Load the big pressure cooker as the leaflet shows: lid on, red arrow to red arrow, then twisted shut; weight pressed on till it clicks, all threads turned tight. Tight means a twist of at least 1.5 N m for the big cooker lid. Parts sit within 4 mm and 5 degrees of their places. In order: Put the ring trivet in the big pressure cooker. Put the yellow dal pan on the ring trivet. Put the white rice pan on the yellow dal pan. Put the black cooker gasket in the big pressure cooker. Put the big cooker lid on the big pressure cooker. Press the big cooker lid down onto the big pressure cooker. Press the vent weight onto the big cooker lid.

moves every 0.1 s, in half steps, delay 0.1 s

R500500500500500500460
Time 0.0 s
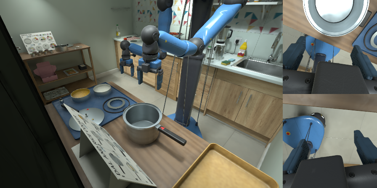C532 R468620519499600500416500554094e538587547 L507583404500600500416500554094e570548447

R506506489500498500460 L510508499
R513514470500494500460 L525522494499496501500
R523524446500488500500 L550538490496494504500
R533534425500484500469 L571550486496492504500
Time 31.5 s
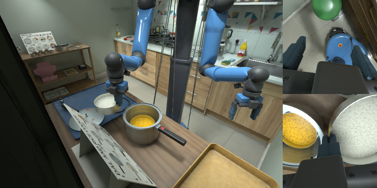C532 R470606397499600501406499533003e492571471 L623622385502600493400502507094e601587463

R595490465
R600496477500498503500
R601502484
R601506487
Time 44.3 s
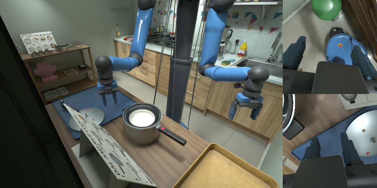C532 R448613411501600500408501460044e484574479 L623622385502600493400502507094e601587463

R398500536499470501500
R399498537499470501500
R399500537501470501500
R398500536501470501500
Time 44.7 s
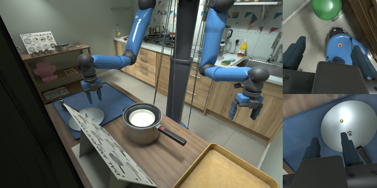C532 R428613418501600500418500442044e476571479 L623622385502600493400502507094e601587463

R398500536499470501500
R399500537499468501500
R400500536500468503500
R405498535500472503500
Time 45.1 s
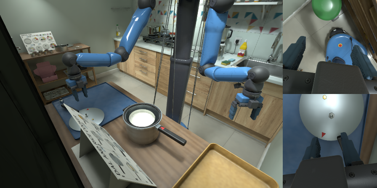C532 R403614427501600500437500422044e460563479 L623622385502600493400502507094e601587463

R421498528501478501500
R445498520501484501500
R473498509499490501500
R491498502
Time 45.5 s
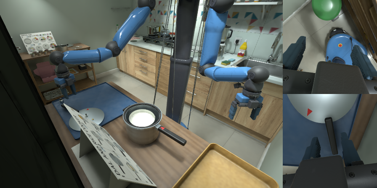C532 R387614432500600500449500414044e452556479 L623622385502600493400502507094e601587463

hold
hold
hold
hold
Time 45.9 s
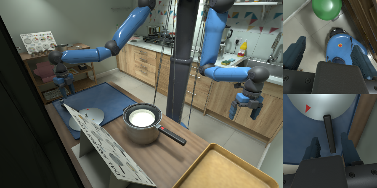C532 R387613432500600500450500413044e452556479 L623622385502600493400502507094e601587463

R501502499
hold
R501500499
hold
hold
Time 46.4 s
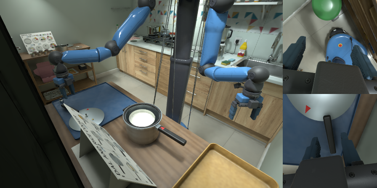C532 R387614432500600500450500413044e452556479 L623622385502600493400502507094e601587463

R500500500 L500500500
R500508500e501510499 L500510500e500510500
R500524500e501526499 L500524500e500526500
R501540501e501538499 L500540500e500538500
R500550500e500540500 L500548500e500540503
